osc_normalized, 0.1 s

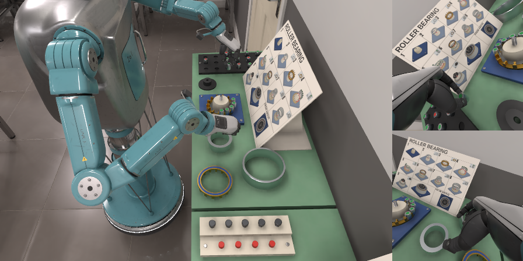R 419 -225 976, 0 42 -91, 100 0 0, 42, tips 15 7 124, 15 86 125, 7 44 74. L 477 190 940, -1 0 -100, -93 38 1, 4, tips 15 -32 124, 16 -58 125, 7 -44 66. Base. Camera 357 -808 1637, -3 67 -75, 100 0 -4

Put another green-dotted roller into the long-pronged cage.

[0.000, 0.000, 0.000, 0.000, 0.000, 0.000, 0.12, 0.000, 0.000, 0.000, 0.000, 0.000, 0.000, 0.000, 0.000, 0.000, -0.009, -0.131, 0.002, 0.000, 0.001, 0.047, 1.00, 0.000, 0.000, 0.000, 0.000, 0.000, 0.000, 0.000, 0.000, 0.000, 0.000, 0.000, 0.000]
